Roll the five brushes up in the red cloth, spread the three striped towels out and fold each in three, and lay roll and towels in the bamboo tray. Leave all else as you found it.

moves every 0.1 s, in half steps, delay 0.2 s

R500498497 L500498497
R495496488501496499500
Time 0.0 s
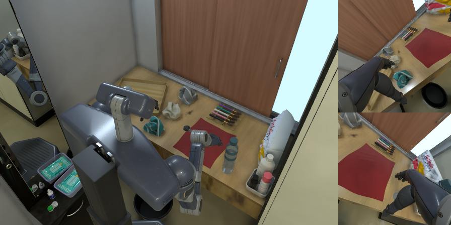C546 R546824492500600500569500573096t515488623i521606624m504606625r487607622l472604602e518815407 L467799534500600500432500427096t515512623i521394624m504394625r487393622l472396602e394800499

R490494474504490499500
R485492460506484500500
R481490452507480499500
R479488447509476498500
R477486442509474498500
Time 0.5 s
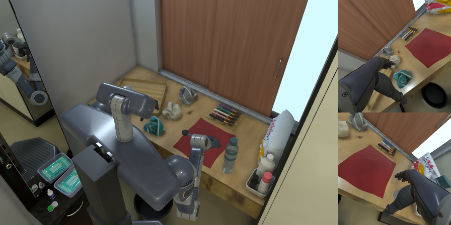C546 R543823485501600504560496580096t515488623i521606624m504606625r487607622l472604602e513817399 L467799534500600500432500427096t515512623i521394624m504394625r487393622l472396602e394800500

R476484438509474498500
R475486436509472498500
R474486432509470498500
R472486431509470498500
R472486431509470498500
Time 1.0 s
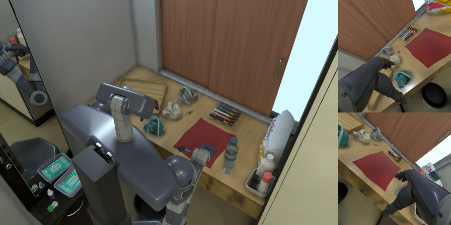C546 R536819469501599513537487592096t515488623i521606624m504606625r487607622l472604602e496817384 L467799534500600500432500427096t515512623i521394624m504394625r487393622l472396602e394800500

R472484431509470498500
R472484431510470499500
R474486432510470499500
R476486435509470498500
R476486438509472498500
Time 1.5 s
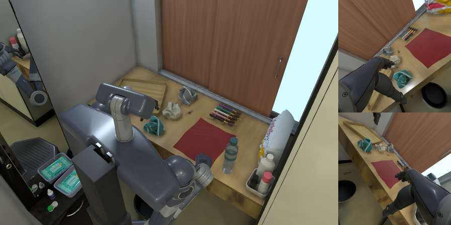C546 R529815452499598522512478597096t515488623i521606624m504606625r487607622l472604602e480813377 L467799534500600500432500427096t515512623i521394624m504394625r487393622l472396602e394800500

R477490442507474499500
R479490447506476497500
R481490452504478499500
R485492460504482502500
R493498471503488500500
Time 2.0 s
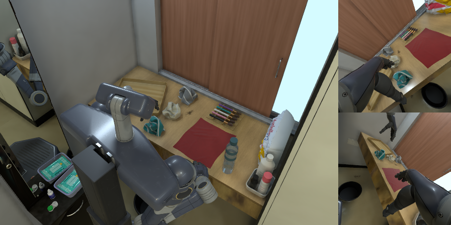C546 R522811436496595529486470594096t515488623i521606624m504606625r487607622l472604602e470809379 L467799534500600500432500427096t515512623i521394624m504394625r487393622l472396602e394800500

R498500486
hold
hold
hold
hold
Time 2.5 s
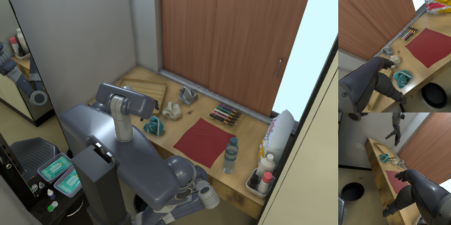C546 R521810433494595530481469593096t515488623i521606624m504606625r487607622l472604602e470809380 L467799534500600500432500427096t515512623i521394624m504394625r487393622l472396602e394800500

hold
R499500496
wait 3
B503497500
R500500497 B509490500
B518481500
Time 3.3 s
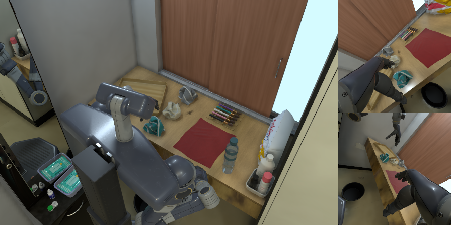C546 R521810432494595530481469593096t515488623i521606624m504606625r487607622l472604602e470809380 L467799534500600500432500427096t515512623i521394624m504394625r487393622l472396602e394800500

B527471500
B534464500
B539459499
B541456499
B541456500
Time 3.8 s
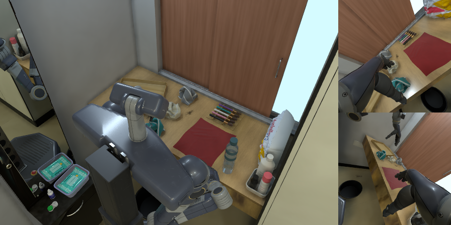C546 R541810432494595530481469593096t515488623i521606624m504606625r487607622l472604602e493809381 L487799533500600500432500427096t515512623i521394624m504394625r487393622l472396602e417800500

B539458500
B536462500
B530468500
R496500498500500500500 B523476500
R493498498 B514485500
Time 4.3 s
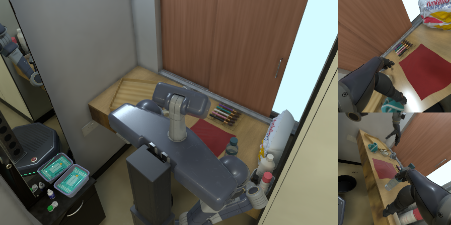C546 R573811432494595530481469593096t515488623i521606624m504606625r487607622l472604602e523809380 L519799533500600500432500427096t515512623i521394624m504394625r487393622l472396602e447800500

hold
hold
hold
hold
hold
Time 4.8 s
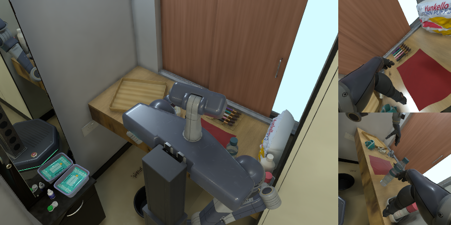C546 R579810432494595530481469593096t515488623i521606624m504606625r487607622l472604602e528809380 L526799533500600500432500427096t515512623i521394624m504394625r487393622l472396602e452800499

hold
hold
hold
hold
hold
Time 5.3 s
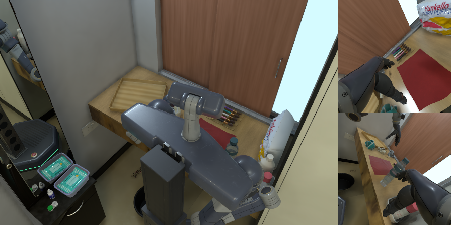C546 R579811432494595530481469593096t515488623i521606624m504606625r487607622l472604602e528809380 L526799533500600500432500427096t515512623i521394624m504394625r487393622l472396602e452800500

L500500497
R501510499e500510500 L501508499e500510500
R500524497e500526500 L500522497e500524500
R499538499e499536499 L500538497e499538499
R499548499e493536495 L499548499e500546492
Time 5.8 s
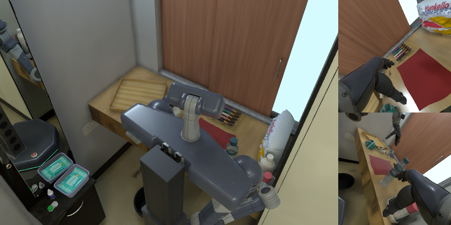C546 R579812432494595530481469593096t515488623i521606624m504606625r487607622l472604602e528812380 L525801533500600500432500427096t515512623i521394624m504394625r487393622l472396602e452803499

R500548497e494536497 L499546499e500546492
R500544497e497538500 L500542497e500542494
R500540497e499540501 L500538497e500540500
R499538499e500540500 L500538497e501540501
R499538499e500540500 L500538497e500540500
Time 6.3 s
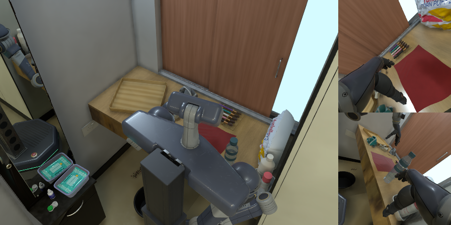C546 R579824432494595530481469593096t515488623i521606624m504606625r487607622l472604602e527820379 L525812533500600500432500427096t515512623i521394624m504394625r487393622l472396602e452813498

R499538499e500540500 L499538499e500540500
R500534497e504544502 L499534499e500536506
R500522497e513544505 L500522497e498526515
Re510524505 Le499512511
hold
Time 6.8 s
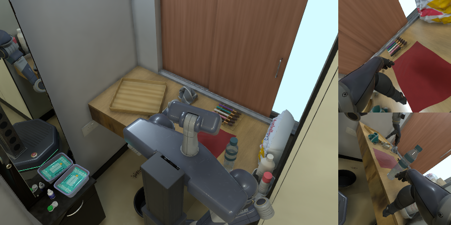C546 R579834432494595530481469593096t515488623i521606624m504606625r487607622l472604602e527831380 L525823533500600500432500427096t515512623i521394624m504394625r487393622l472396602e452824498

hold
hold
hold
L508504506t500495501i500505501m500506500r500506500l500504502
L518508514t500489501i500512501m500512500r500512500l500509505
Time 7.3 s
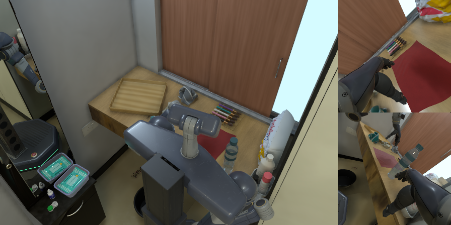C546 R579835432494595530481469593096t515488623i521606624m504606625r487607622l472604602e528834380 L525824533500600500432500427096t515512623i521394624m504394625r487393622l472396602e452825500

L522508518500498500500t500489501i500513501m500512500r500512500
L526508520t500487500i500512500m500512500r500512500l501506503
L529510523t500488500i500511500m500512500r500512500l501508503
L531512526501498499500t500488500i500511500m500512500r500512500l501510502
L533512527501496499500t500487500i500511500m500512500r500512500l500510502
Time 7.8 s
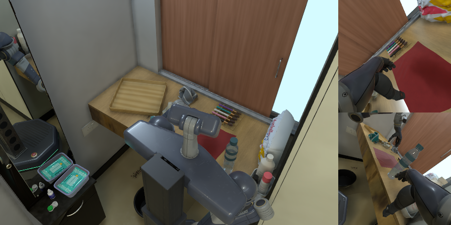C546 R579835432494595530481469593096t515488623i521606624m504606625r487607622l472604602e528834380 L530826537500600499432499427077t515500624i521409626m504407625r488407622l472404607e455824503

L534512529t500489500i500511500m500512500r500512500l500513500
L535514530500498500500t500490500i500512500m500512500r500512500l500512500e519488526
L537514532501496501500t500491500i500507500m500510500r500510500l500511500e520486528
L539514532t500492500i500506500m500505500r500505500l500505500e523488525
L541514533501498499500t500497500m500503500r500503500l500504500e524490521
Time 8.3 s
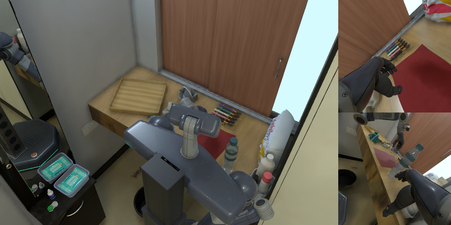C546 R579835432494595530481469593096t515488623i521606624m504606625r487607622l472604602e528834380 L541830547499600499434499425037t515480624i521428626m504428625r488428622l473424609e461821511

L541514533i500501500m500501500l500503500e526492520
L541516533501496499500t500494499i500505499m500503500e527490521
L539516535t500498500i500501500m500501500
L538514533501498499500t500494499i500504499m500502499
L539514532501496499500t500502500i500498500m500499500
